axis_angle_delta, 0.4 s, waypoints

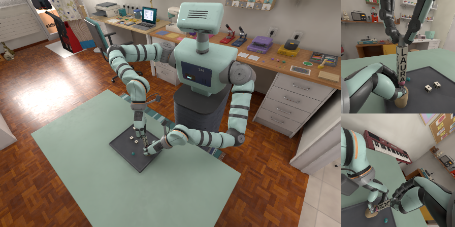R 577 -11 179, -1 0 -100, 88 47 -1, 7, tips 13 31 104, 18 49 105, 4 50 104. L 581 -13 65, -7 -71 -71, -100 9 0, 6, tips 12 -29 104, 18 -47 105, 4 -47 105. Base. Camera 819 331 718, -55 -42 -73, -57 82 -5

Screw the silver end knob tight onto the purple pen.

right position: 0.2 0.2 0.0; rotation: -0.01 -0.01 -1.00 51.4; gripper: 0.0; thumb: 0.2 1.1 -0.4; index: -0.1 -0.8 -0.3; middle: 0.0 -0.3 -0.1
left gripper: 0.0; thumb: 0.0 -0.7 -0.2; index: 0.0 0.4 -0.1; middle: 0.0 0.4 -0.1
base: 0.0 0.0 0.0
